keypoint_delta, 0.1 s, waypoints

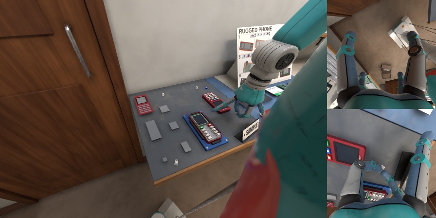R 286 325 322, 0 100 1, -10 1 -99, 2, tips 0 -9 111, 92 0 112, 0 7 111, -92 0 113. L -407 -36 42, 0 100 0, 71 0 71, 126, tips 0 73 123, 73 0 123, 0 -73 123, -73 0 123. Base. Head -45 43. Camera 1163, 0 68 73, 100 0 0

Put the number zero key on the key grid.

R490493491504499496497499507t500500499i502500497m500499499r497500498 L500500500500500501500500501 B500500500 E501500
